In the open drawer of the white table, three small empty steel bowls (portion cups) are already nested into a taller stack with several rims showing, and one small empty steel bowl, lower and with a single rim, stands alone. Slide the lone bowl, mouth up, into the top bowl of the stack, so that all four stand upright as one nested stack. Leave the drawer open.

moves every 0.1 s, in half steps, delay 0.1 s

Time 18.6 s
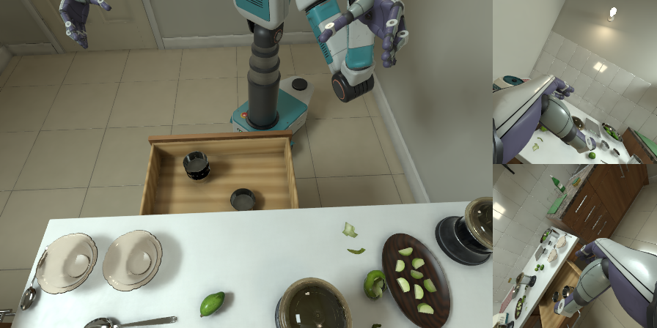C559 R396599419576521438435537433093t515490622i521603619m504605623r487605619l472601598e386621537 L544569353436523427432527568093t515510622i521397619m504395623r487394619l472398598e578645414

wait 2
Li501500500r500508502l500502501
Li502500500m501500500r500536501l501519507
Li502500500m502500500r501558485l504543503
Lr503561464l509560482
Lr504539462l509548467
Lr503516472l507526470
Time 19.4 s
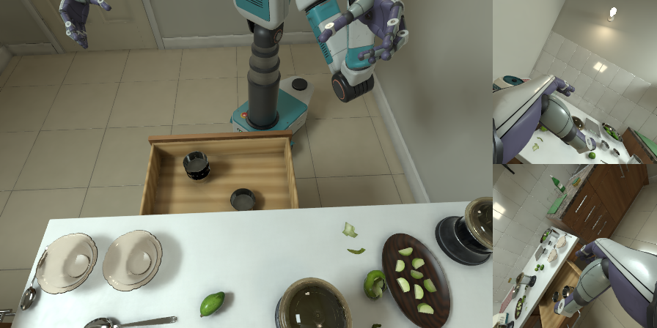C559 R396599419576521438435537433093t515490622i521603619m504605623r487605619l472601598e386621537 L544569353436523427432527568093t515510622i523397619m506395623r488452607l475441602e578645414

Ll503508483
Ll502502495
L493512499504498498500r500501498l501500498
L479534497510496498500r500501498
L464556495517496496500
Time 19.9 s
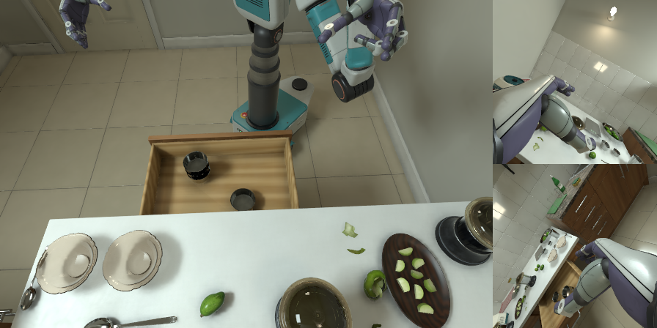C559 R396599419576521438435537433093t515490622i521603619m504605623r487605619l472601598e386621537 L544570353436524427432526568093t515510622i523397619m506395623r491468580l482468572e578645414

R501498501 L453570493522494493500r500500499
L449580495524492492500
L448584499525492490500e502502504
L448582502526492491500e501498499
R500500500 L448584502526492491500e493500493
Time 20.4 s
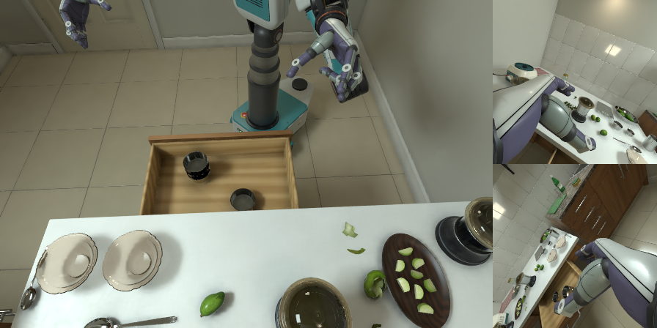C559 R396599420576521438435537433093t515490622i521603619m504605623r487605619l472601598e386621537 L531591351443542430429517568093t515510622i523397619m506395623r491469579l482467571e577648416

R499500499 L451584504525492493500e487504494
L453584504525492493500e483508495
R503498500 L455584503524494492500e477510498
L458584502521494492500e476516503
L460584502519494493500e476518506
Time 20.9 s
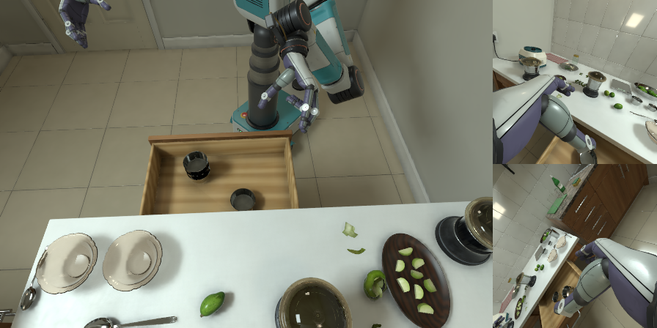C559 R396599419576521438435537433093t515490622i521603619m504605623r487605619l472601598e386621537 L518615352452562438424507565093t515510622i523397619m506395623r491469579l482467571e573649415

R499498501 L460584499519496493500e476520508
R499498501 L466584496517498493500e479520511
L470584495515498495500e482520514
L473584492514498494500e484520515
L474582490511498494500e484518518
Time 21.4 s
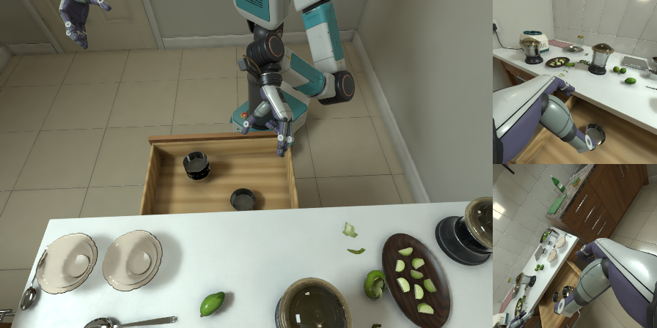C559 R396599419576521438435537433093t515490622i521603619m504605623r487605619l472601598e386622537 L508640352459575448422501562093t515510622i523397619m506395623r491469579l482467571e568655418

L479582487510498495500e490516518
L482580484508500497500e491514516
L485576484507500495500e492514515
L488570484504500496500e492512512
L492550488503500497500e493508507
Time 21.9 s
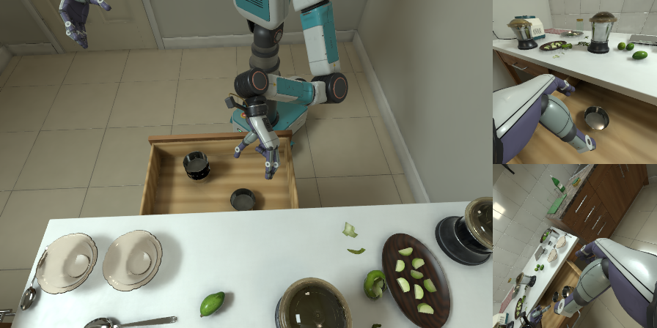C559 R396599419576521438435537433093t515490622i521603619m504605623r487605619l472601598e386621537 L502663348464581454421500561093t515510622i523397619m506395623r491469579l482467571e564659422

L497526495
L499510499501500499500
L500504500
L500500500
R500500500
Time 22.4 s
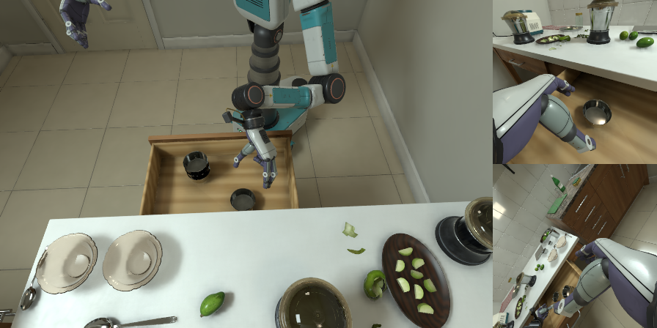C559 R397599419576521438435537433093t515490622i521603619m504605623r487605619l472601598e386621537 L501671347466583456421500561093t515510622i523397619m506395623r491469579l482467571e563661424

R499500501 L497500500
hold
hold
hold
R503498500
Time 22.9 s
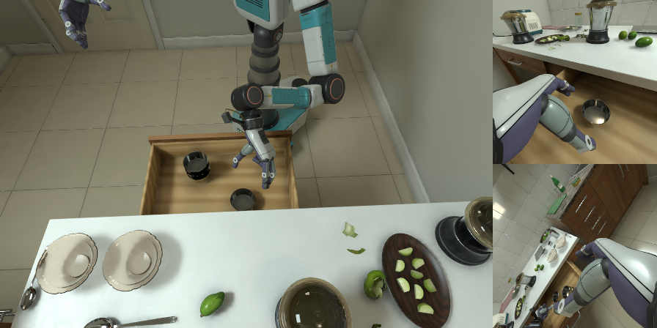C559 R396599420576521438435537433093t515490622i521603619m504605623r487605619l472601598e386621537 L500671347466583456421500561093t515510622i523397619m506395623r491469579l482467571e563661424

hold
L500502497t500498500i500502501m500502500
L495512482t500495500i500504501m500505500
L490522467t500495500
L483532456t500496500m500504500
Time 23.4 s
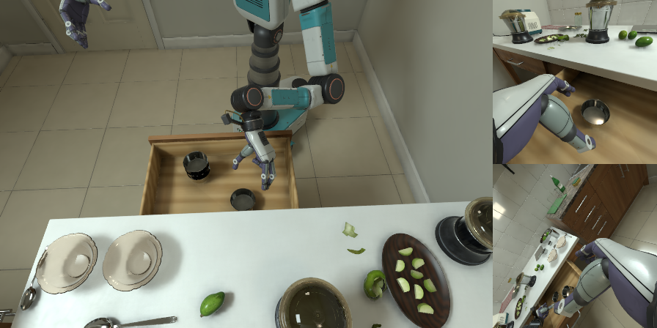C559 R396599419576521438435537433093t515490622i521603619m504605623r487605619l472601598e386621537 L500673345466583456421500561093t515508622i523398620m506397623r491469579l482467571e562661423

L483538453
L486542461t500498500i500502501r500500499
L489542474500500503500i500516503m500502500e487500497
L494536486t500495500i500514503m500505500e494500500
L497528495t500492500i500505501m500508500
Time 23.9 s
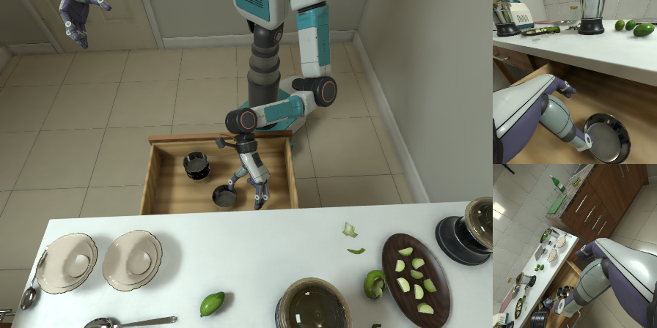C559 R396599419576521438435537433093t515490622i521603619m504605623r487605619l472601598e386621537 L496683334465583456421500561085t515503622i523405622m506401623r491469578l482467571e556661421

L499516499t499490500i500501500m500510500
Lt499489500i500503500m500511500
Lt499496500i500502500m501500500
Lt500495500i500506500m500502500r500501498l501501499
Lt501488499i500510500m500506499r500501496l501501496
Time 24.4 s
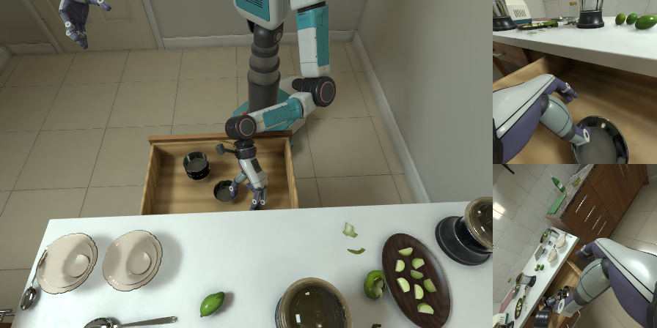C559 R396599419576521438435537433093t515490622i521603619m504605623r487605619l472601598e386621537 L495687333465583456421499561062t515491622i523415623m506413623r491469578l482467571e555661421

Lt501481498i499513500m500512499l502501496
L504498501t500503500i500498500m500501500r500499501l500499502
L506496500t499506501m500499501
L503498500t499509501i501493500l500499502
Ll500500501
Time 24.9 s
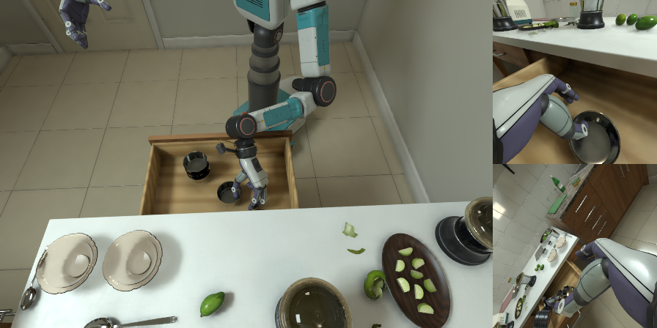C559 R396599419576521438435537433093t515490622i521603619m504605623r487605619l472601598e386621537 L496687333465583456421499561051t515485622i523420623m506418623r492468578l482468569e556661421

hold
Ll500500501
L499490501t500503500i500496500m500496500
L499474501t500507500i500493500m500493500
L498456506500502500500t500510500i500490499m500490500
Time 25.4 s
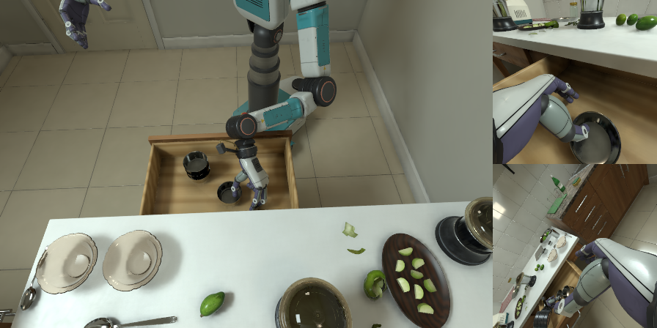C559 R396599419576521438435537433093t515490622i521603619m504605623r487605619l472601598e386621537 L496686333465583456421499561056t515488622i524417623m506417623r492468578l482468570e556661421

L495442514t500511499i500490498m500489499
L491444535497504500500t500511500i500490498m500489500e511496497
L483458555496508502500t501511500i500490498m500489500e519502509
L481472561497510503500t500509500i500492498m500491500
L482480553497508503500
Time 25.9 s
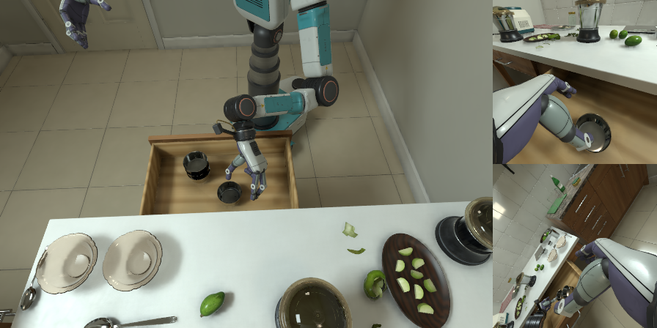C559 R396599419576521438435537433093t515490622i521603619m504605623r487605619l472601598e386621537 L493673341463582456423500564088t515504622i524401621m506400623r492468578l482468570e558660421

L485488541497506503500t500503500
L492492525499504501500
L497494513
hold
L500498503
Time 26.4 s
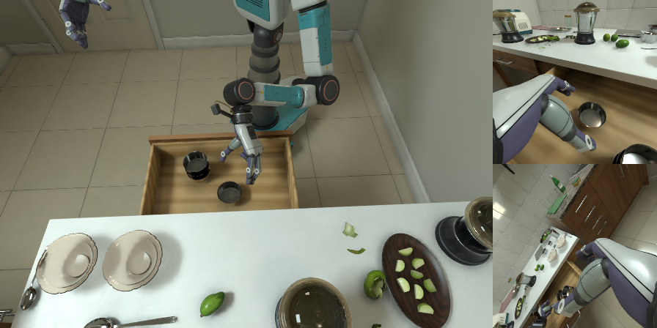C559 R396599419576521438435537433093t515490622i521603619m504605623r487605619l472601598e386621537 L490670350459580456427500568093t515510622i524397619m506395623r492468578l482468570e559662424

R501498501
L501498501499502501500
R499500501
R499498501 L499500499
hold
